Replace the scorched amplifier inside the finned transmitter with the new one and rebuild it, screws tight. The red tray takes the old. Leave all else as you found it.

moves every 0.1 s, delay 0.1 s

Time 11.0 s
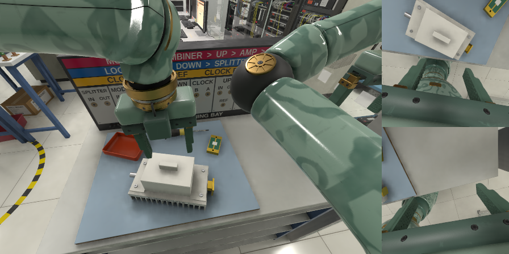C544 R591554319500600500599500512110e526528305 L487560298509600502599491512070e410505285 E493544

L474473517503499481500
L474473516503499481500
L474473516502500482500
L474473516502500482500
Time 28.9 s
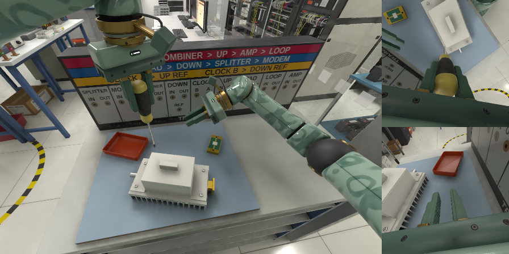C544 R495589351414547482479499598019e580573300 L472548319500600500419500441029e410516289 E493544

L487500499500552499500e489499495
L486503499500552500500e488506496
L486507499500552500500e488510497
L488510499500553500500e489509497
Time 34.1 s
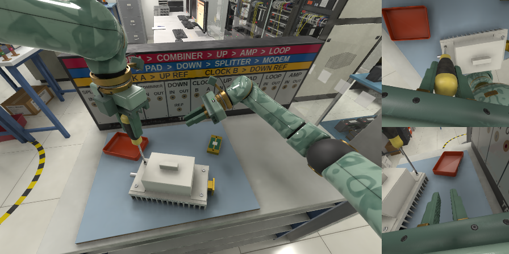C544 R495589351414547482479499598019e581573300 L462568318500600500591500458029e406494276 E493544

L501503500500444500500e499503502
L501503500500445500500e498503502
L500503501500444500500e500501501
L500503501500444500500e500501501
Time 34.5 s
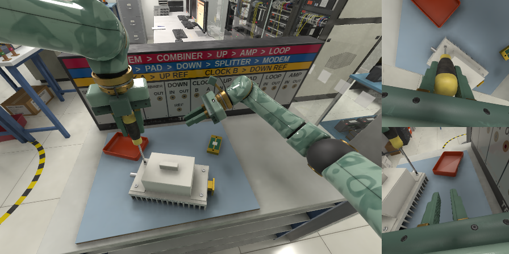C544 R495589351414547482479499598019e581573301 L462568318500600500593500538029e407494277 E493544

L500503501500444500500e502497499
L499503501500444500500
L499503501500444500500
L499503500500445501500
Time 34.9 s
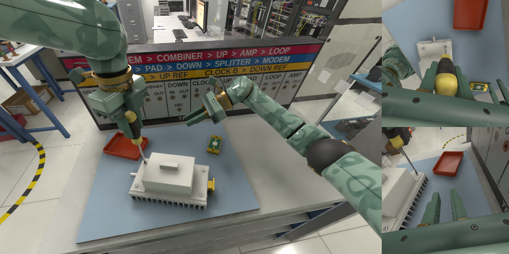C544 R495590351414547482479499598019e581573301 L462568319501600500544500590029e408492276 E493544

L499503500500448501500e522479490
L499503500500467501500
hold
L499503500500498501500
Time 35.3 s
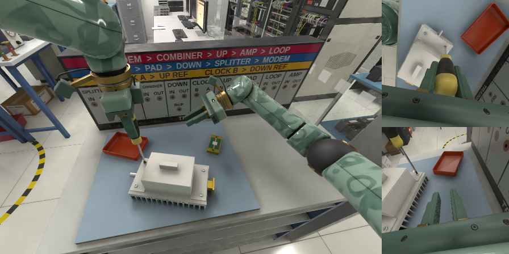C544 R495589351414547482479499598019e580573300 L462568319501600500476500597029e415484272 E493544

hold
hold
L499498500500505501500
L499494500500512500500
L499493499500530500500
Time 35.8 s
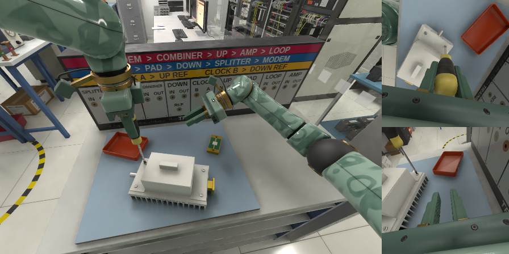C544 R495589351414547482479499598019e581573300 L462568319501600500477500597029e415484272 E493544

L500496498501547500500
L501499498500554500500
L501500499500555500500e480527512
L500500499500555499500
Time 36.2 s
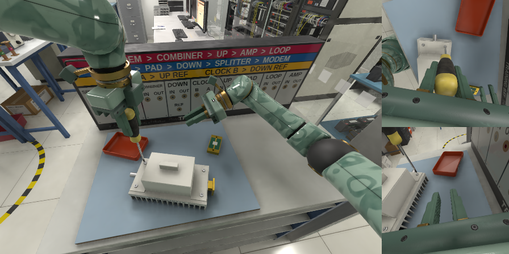C544 R495589351414547482479499598019e581573300 L462566318500600500538500592029e409490274 E493544

L499500498500555499500
L499499498500556499500
L500499498500555500500
L499500499500555500500
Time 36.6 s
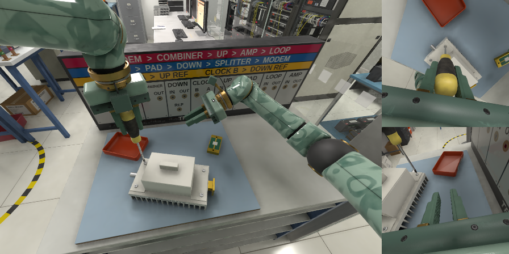C544 R495589351414547482479499598019e581573300 L462566318501600500594499533029e402501278 E493544

L499500499500556500500
L499500499500555500500
L499500499500555500500
L499500499500556499500
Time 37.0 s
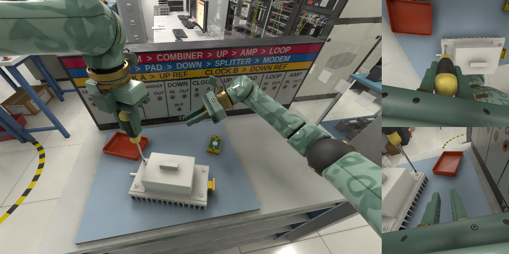C544 R495589351414547482479499598019e581573300 L462566318500600500588500453029e399510281 E493544

L499499500500556499500
L498499500501555500500
L499500500501555500500
L499500500500555500500
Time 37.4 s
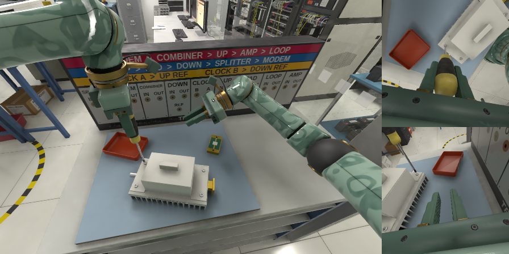C544 R495589351414547482479499598019e581573300 L461566318500600500523500403029e398519283 E493544

L499499500500556500500
L500499500500556500500
L500500500500555500500
L500500501500555499500
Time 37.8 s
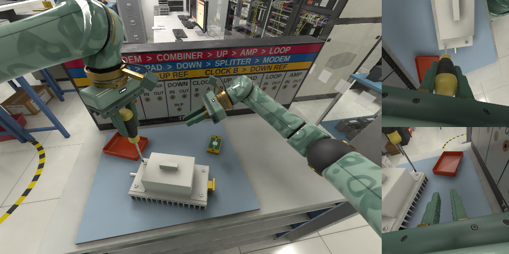C544 R495589351414547482479499598019e581573300 L460566318500600500452500412029e398527285 E493544

L500500500500555499500
L500500500501555500500e501508501
L501499500501556500500e502500501
L501499500500556500500e500499500
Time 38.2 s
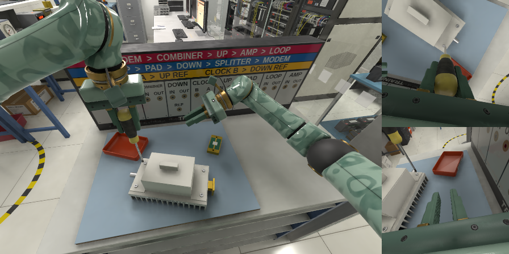C544 R495589351414547482479499598019e581573300 L460566319500600500403500476029e399533287 E493544

L501499500500556499500e500500500
L500499500500555499500e500500500
L500499499500555499500e500500500
L501500499500556500500e500500500
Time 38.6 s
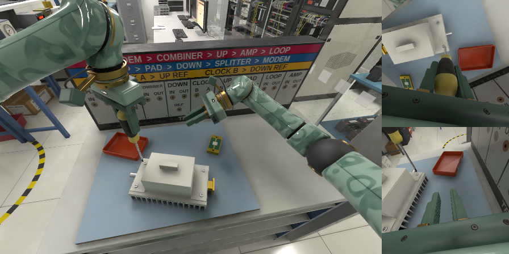C544 R495590351414547482479499598019e581573300 L461566319500600500423500564029e399533287 E493544

L501500499501552500500e500500500
L500499499500532500500
L500499499500512500500
hold
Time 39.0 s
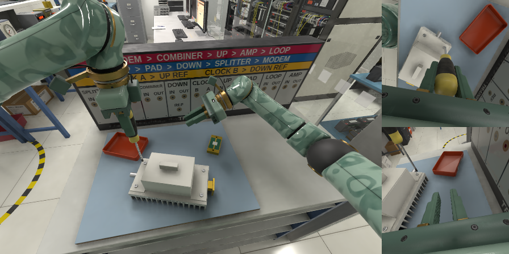C544 R495589351414547482479499598019e581573300 L461566319500600500482500598029e400534287 E493544

hold
L503500499
L506501498
L505502498
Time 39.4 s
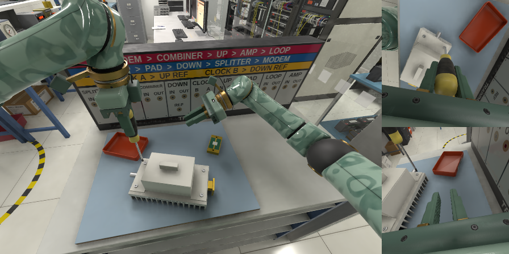C544 R495589351414547482479499598019e581573300 L461566319500600500484500599029e400534287 E493544

L502503499
L500504499500498500500
L500503499500496500500
L500502499500491500500
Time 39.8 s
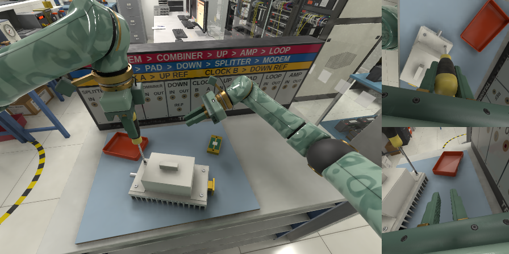C544 R495589351414547482479499598019e581573300 L463568319500600500483500598029e401535288 E493544

L500501500500483500500
L500501500499468500500
L499501500499453500500
L499501499500446500500
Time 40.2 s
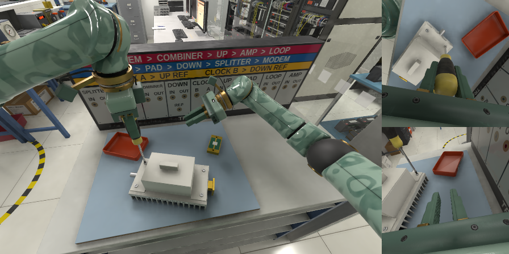C544 R495589351414547482479499598019e581573300 L463568319500600500456500590029e400532287 E493544

L499501499499444501500
L500501499499444501500
L500501499499444501500
L499501499499445500500
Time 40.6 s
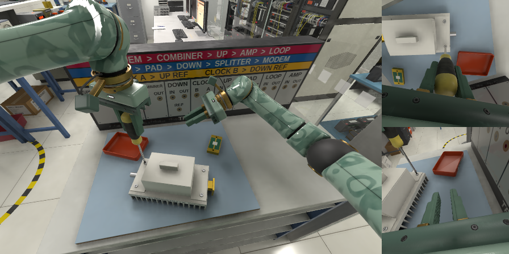C544 R495589351414547482479499598019e581573300 L462568319500600501404500529029e399523285 E493544

L499501499499445500500
L499501498499445500500
L500502498499445500500
L500502498499445500500
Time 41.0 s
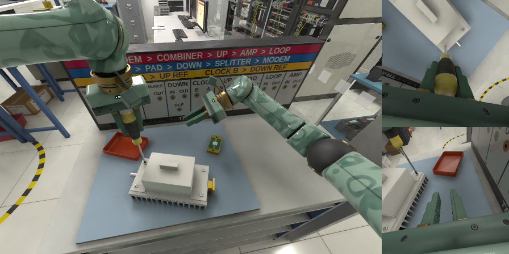C544 R495589351414547482479499598019e581573300 L462568319500600501414500450029e399514283 E493544

L500502498499445500500
L500502498499445500500
L501502498499444500500
L501502498499445500500
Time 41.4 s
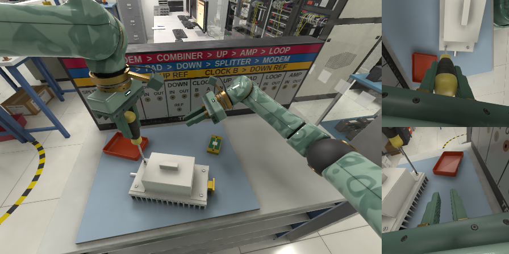C544 R495589351414547482479499598019e581573300 L462568319500600501479501402029e401505280 E493544

L501502498499445500500
L501502499499445500500e511478492
L501502499499444500500e509485495
L501502499499445500500e505493498
